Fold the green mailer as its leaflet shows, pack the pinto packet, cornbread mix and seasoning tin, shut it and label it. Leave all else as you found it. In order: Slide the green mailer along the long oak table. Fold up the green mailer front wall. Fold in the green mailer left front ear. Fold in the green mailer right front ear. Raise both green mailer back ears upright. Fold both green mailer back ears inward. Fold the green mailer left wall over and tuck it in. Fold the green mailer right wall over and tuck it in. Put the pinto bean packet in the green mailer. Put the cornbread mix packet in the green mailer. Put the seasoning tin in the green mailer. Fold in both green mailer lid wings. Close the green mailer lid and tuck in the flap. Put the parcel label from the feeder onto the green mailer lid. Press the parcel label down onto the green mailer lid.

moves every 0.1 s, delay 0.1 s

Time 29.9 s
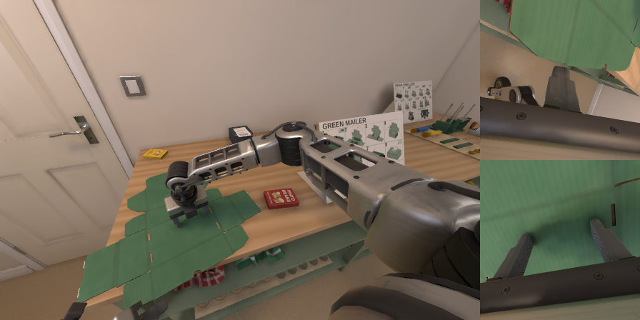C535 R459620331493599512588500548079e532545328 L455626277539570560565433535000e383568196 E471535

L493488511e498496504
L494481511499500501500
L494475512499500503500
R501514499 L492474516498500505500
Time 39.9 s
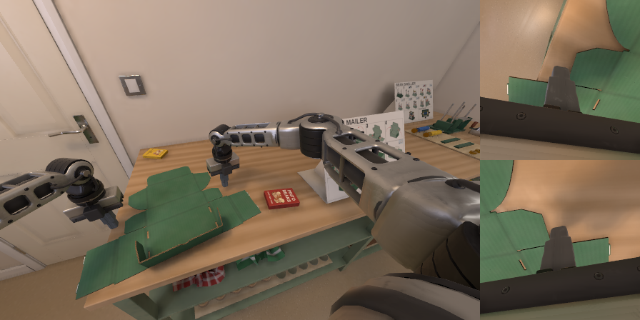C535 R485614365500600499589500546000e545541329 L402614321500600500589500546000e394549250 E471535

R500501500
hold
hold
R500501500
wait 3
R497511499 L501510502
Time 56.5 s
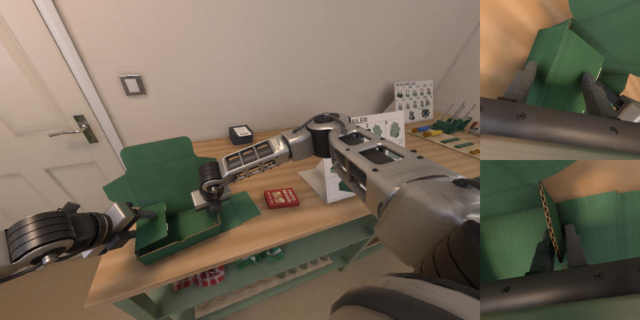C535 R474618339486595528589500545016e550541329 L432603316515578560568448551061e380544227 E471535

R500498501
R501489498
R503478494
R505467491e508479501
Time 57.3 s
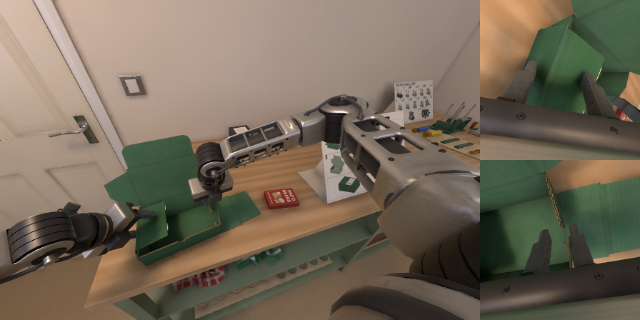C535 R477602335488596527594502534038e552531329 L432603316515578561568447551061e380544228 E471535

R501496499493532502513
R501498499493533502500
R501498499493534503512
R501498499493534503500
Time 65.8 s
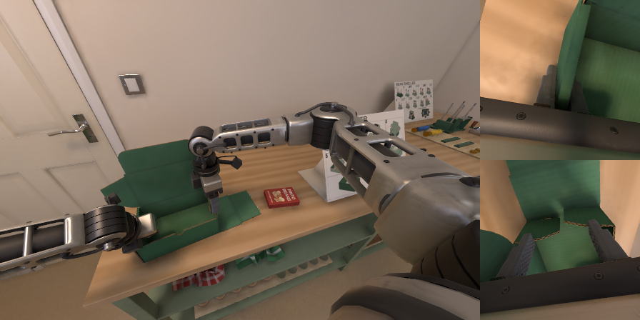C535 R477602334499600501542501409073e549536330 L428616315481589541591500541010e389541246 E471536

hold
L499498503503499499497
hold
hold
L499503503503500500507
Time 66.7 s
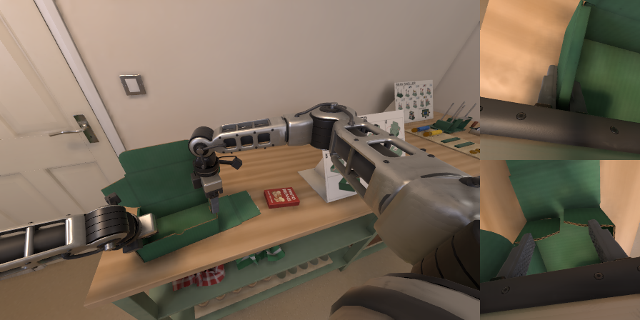C535 R477602335499600501542501409073e549536330 L427617316481588543591500541010e389542247 E471535

L499522501500499500500
L499521501
hold
hold
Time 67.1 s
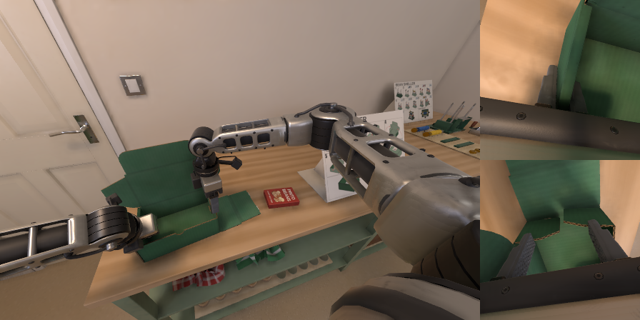C535 R477602335499600501542501409073e548536331 L427617316481589542591500541010e389543247 E471535

R502503500 L499512501501500500490
R503496500499500499496 L499505502
R507491502500497502500 L499501502
R512490505502492507483 L499498502
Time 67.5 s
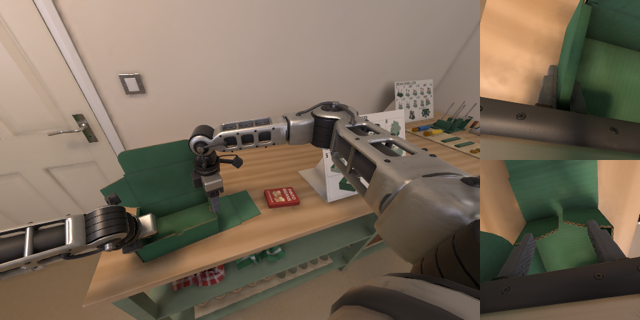C535 R480599334496600501545502411056e551535329 L427617315481589542591500541009e389542246 E471536

R523500511505484513500 L499497501
R533510515508477518485
R537515518511474520500
R536515518513474521484
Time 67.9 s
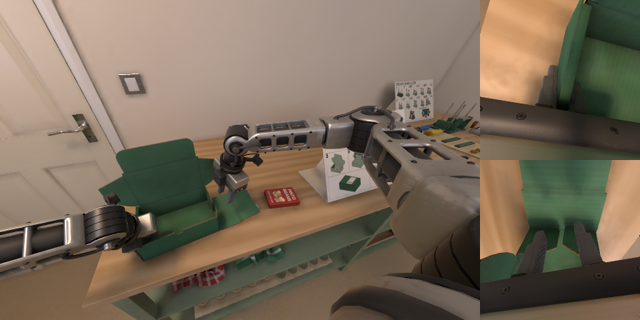C535 R492603340472596507566525429038e577538323 L427616315481589542591500541009e389542245 E471535

R534514518515475520500
R532512517517476519487
R528510514516480516500
R524508512514485513500
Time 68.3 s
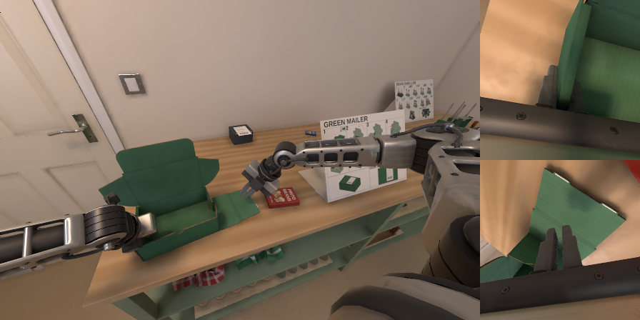C535 R506608347443581514573557464008e598541309 L427616315481589542591500541009e389542246 E471535

R521507511513487511492
R520507510513488510500
R518507509512490509500
R514505508509493507500
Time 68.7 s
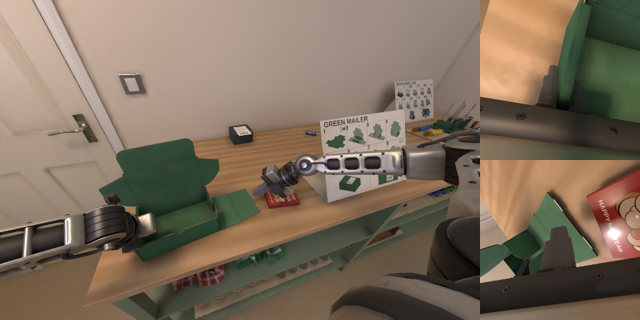C535 R515611352429568517567573488000e604541302 L427616315481589542591500541009e389542246 E471535

R506502504505497503500
hold
hold
hold
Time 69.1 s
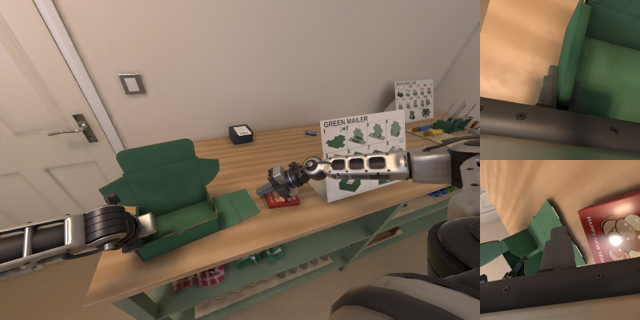C535 R517611353427566518566575493000e605541301 L427616315481589542591500541009e389542246 E471535

R500501499 L500502500502500497500
L500502500504500493500
L499501499504499491500
R499501500 L499501499504500491500
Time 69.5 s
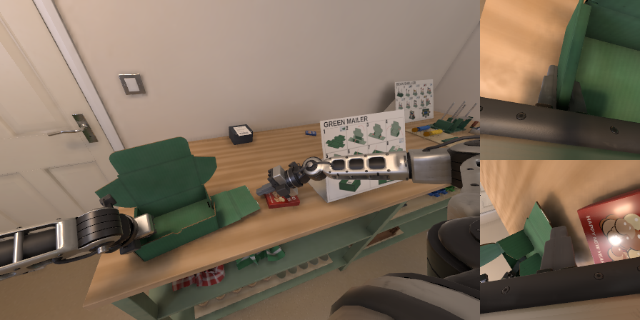C535 R517612352427566518566575493000e605541301 L427617315488588546590491542009e386543242 E471535

L500501500504500492500
R498501499500501500500 L500500500504500493500
R490501495 L500500500503500496500
R479500491
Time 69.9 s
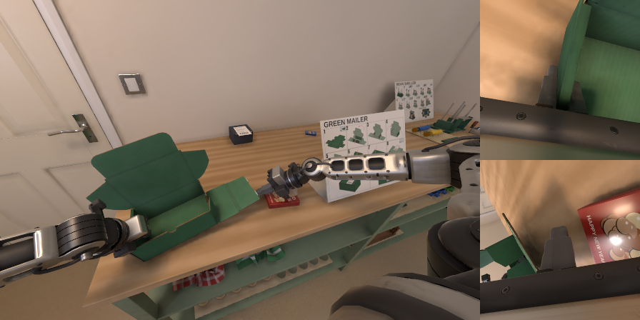C535 R515612351427566519566575493000e605542302 L427617315497587550589480541009e384544237 E471535

R475500490
R476499490
R484492493
R492485496
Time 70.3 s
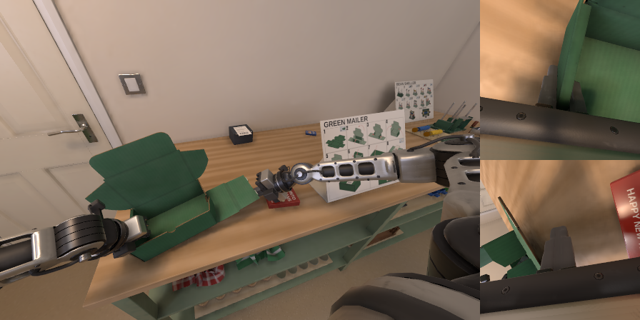C535 R505611348427566519566575493000e602542305 L427617315497587550589480541009e384544237 E471535

R493481496 L500501500499500502500
R491479496 L500501500498500505500
R487482495 L500501501497500508500
R484485493 L501501501496500509500
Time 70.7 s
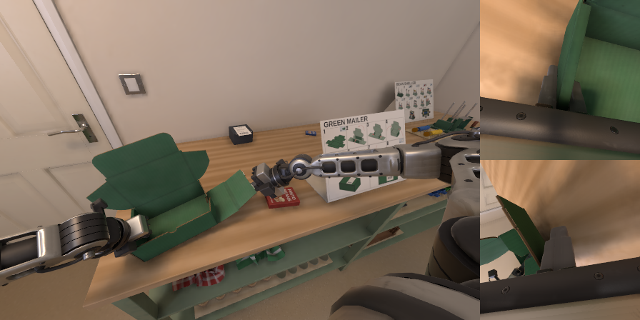C535 R500601345427566519566575493000e602541306 L427617315490588546590488542009e385544240 E471535

R481490492 L501502501496500510500
R479494491500500500515 L501502500496500510500
R477492491 L500504500498500507500
R477490493500500500540 L500506500
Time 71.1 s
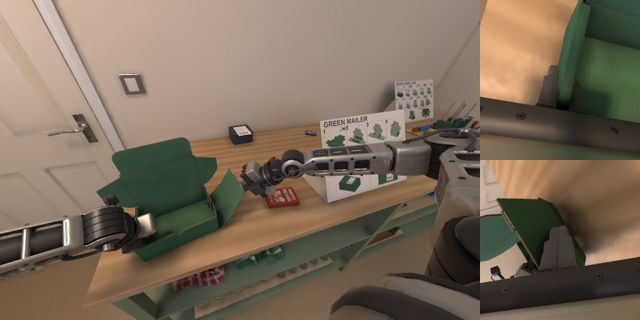C535 R492598342427566519566575493015e598542309 L427617315481589542591500542009e389542246 E471535

R480494497500500500540e486500512 L500509500501501501500
R482502500500500500523 L500511500
R476511496
R469517489
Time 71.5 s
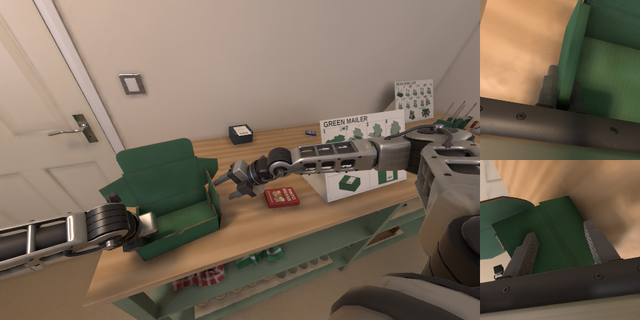C535 R482598340427565519566575493063e590543315 L427617316481589540591500542009e389542246 E471535

R472512489503499497500
R480505493507496492497
R483504497514491483500
R485507501521486473496
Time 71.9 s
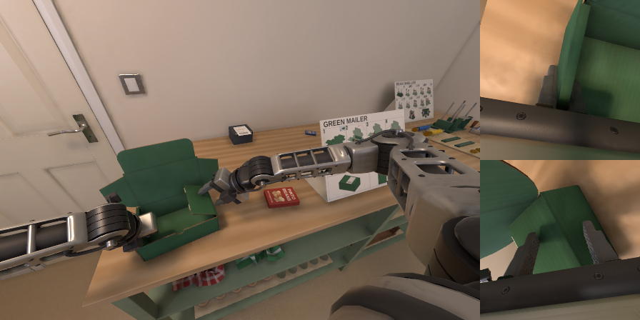C535 R472601337434572522575566506060e579547322 L427617316481589540591500542009e389542246 E471535

R488509504523482468500e450483521
R490509505522482468500
R494507505514488480500
hold
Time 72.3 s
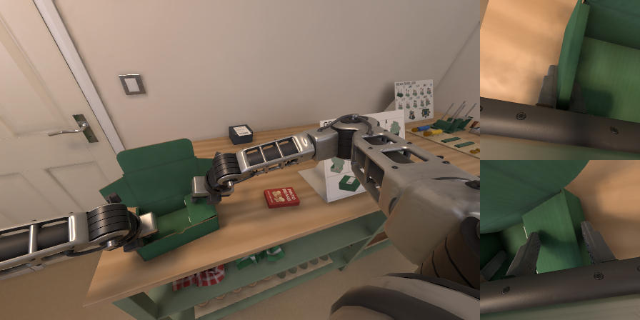C535 R469604339461586534589525540056e560541329 L427617316480589540590500543009e390542247 E471535

hold
R500501501500500499500
R500501501
hold
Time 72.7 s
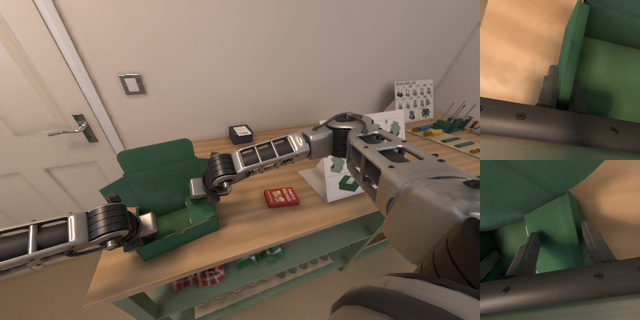C535 R469605339462586534589524540056e559541329 L427617316481589540591500542009e389542247 E471535

R500502501500500499493
R500507502503500494500
R501513502505500488488
R500518501505500487500
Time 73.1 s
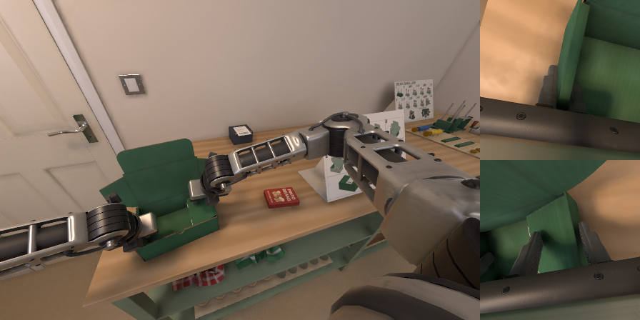C535 R469607340472588539591511540045e555540329 L427617316481589540591500542009e389543247 E471535

R500523500504499489495
R501523500503499493500
R500520500501500495500
R500512500
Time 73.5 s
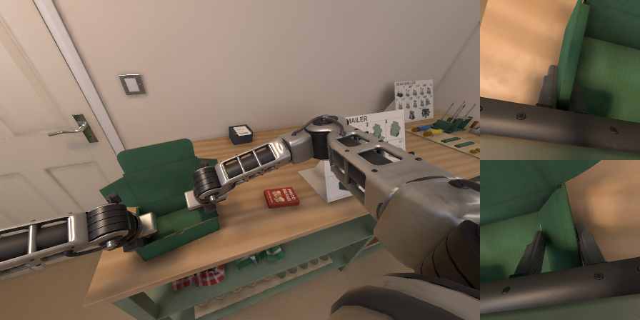C535 R470614340481588543591500541041e547543329 L427617316481589540591500542009e389542246 E471535

R500506500500500500496
R502503501
R503502501500500500490
R505501503500500499500 L500510500
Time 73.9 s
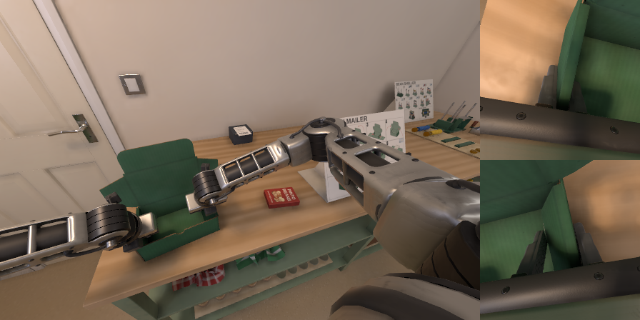C535 R471615340481588543591500541031e549543329 L427617315481589540591500542009e389542246 E471535

R504500502500500499490
R506499504500500499490
R506500504500500499490
R504501504500501499490
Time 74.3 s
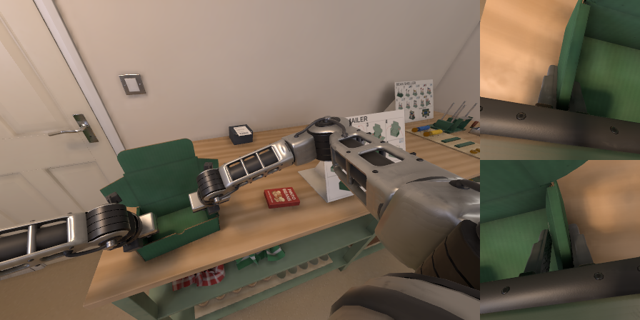C535 R473615340480588542591501542022e551543329 L427617316482589541591500541009e389542246 E471535

R503502503500501499490
R502502503501500498491
R501502502501500498500
hold
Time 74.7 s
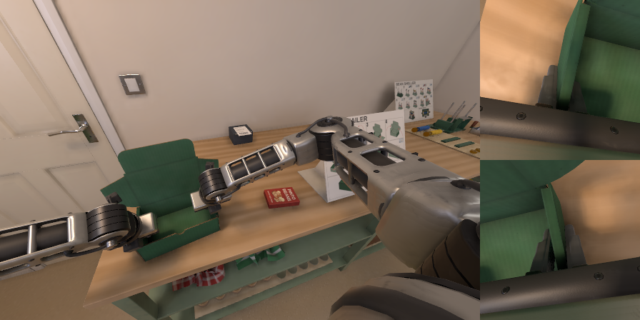C535 R473615341480588542591501542015e551543329 L427617316481589541591500541009e389542247 E471535

R500502502500501499493
hold
hold
hold
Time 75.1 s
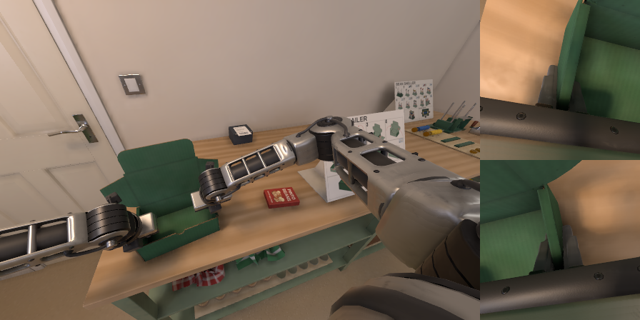C535 R474615341481588543591500541009e551543329 L427617316481589541591500542009e389542246 E471535

hold
R498507500
R498512500
R499517500
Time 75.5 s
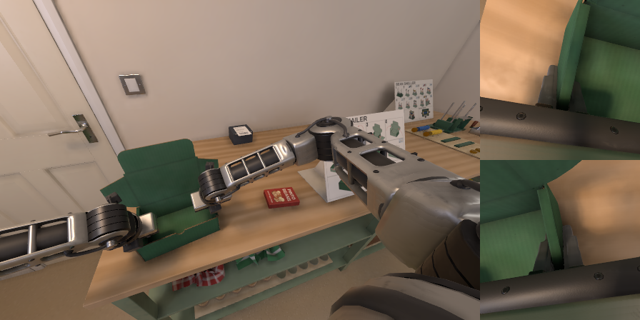C535 R473616341481588543591500541010e551543329 L427617316481589541591500542009e389543247 E471535

R499519500
R499519500
R499520500
hold
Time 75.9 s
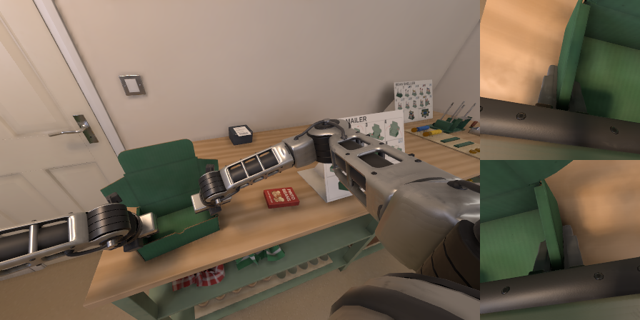C535 R473617342481588543591500541010e550544330 L427617316481589541591500542009e389543247 E471535

hold
hold
hold
R498508501501500500512 L500504500503500501513
